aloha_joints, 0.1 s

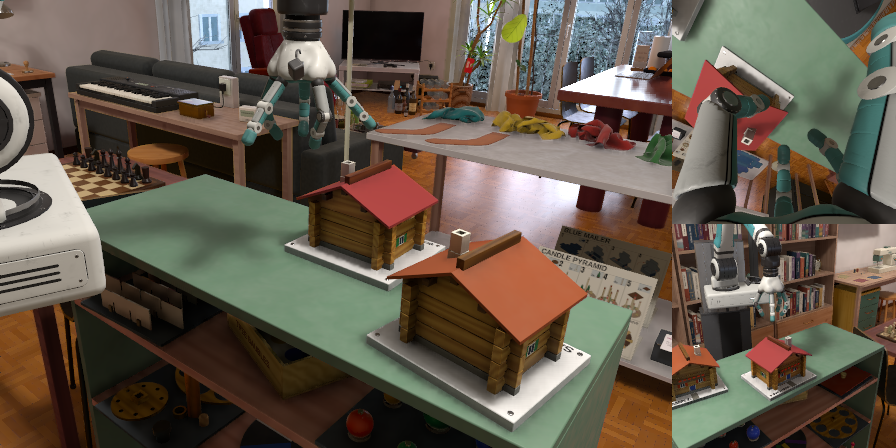R joints -14 12 110 1 58 -79, 520 120 237, -1 1 -100, -5 100 1, 65, tips 0 -40 146, 113 -36 129, 24 33 146, -24 32 146, -113 -37 129. Torso joints 722. Base. Camera 87 -694 470, 49 78 -39, 85 -52 3
[-0.245, 0.213, 1.921, 0.017, 1.011, -1.387, 0.41, 0.000, -0.040, 0.146, 0.113, -0.036, 0.129, 0.024, 0.033, 0.146, -0.024, 0.032, 0.146, -0.113, -0.037, 0.129, 0.722, 0.000, 0.000, 0.000]

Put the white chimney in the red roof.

[-0.246, 0.198, 1.941, 0.017, 1.011, -1.386, 0.41, 0.000, -0.041, 0.147, 0.113, -0.036, 0.129, 0.023, 0.032, 0.146, -0.024, 0.032, 0.146, -0.113, -0.037, 0.129, 0.722, 0.000, 0.000, 0.000]
